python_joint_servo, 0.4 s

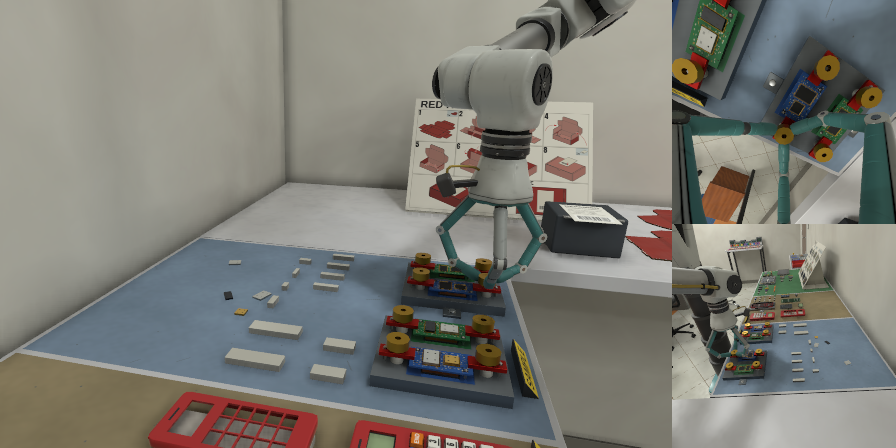R joints 27 80 -65 132 -125 72 -33, 225 -298 12, 0 -4 -100, 0 -100 4, 19, tips 0 -16 166, 14 8 167, -14 8 167. Torso joints 493. Base. Camera 308 315 298, 21 -93 -30, -97 -22 2
arm.servo_j([0.467, 1.396, -1.130, 2.312, -2.183, 1.259, -0.583])
arm.gripper.move(0.019)
arm.move_thumb(0.000, -0.016, 0.166)
arm.move_index(0.014, 0.008, 0.167)
arm.move_middle(-0.014, 0.008, 0.167)
torso.move(0.493)
base.move(0.000, 0.000, 0.000)

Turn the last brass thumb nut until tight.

arm.servo_j([0.396, 1.393, -1.051, 2.312, -2.185, 1.268, 0.397])
arm.gripper.move(0.004)
arm.move_thumb(0.000, -0.011, 0.163)
arm.move_index(0.007, 0.004, 0.163)
arm.move_middle(-0.007, 0.004, 0.163)
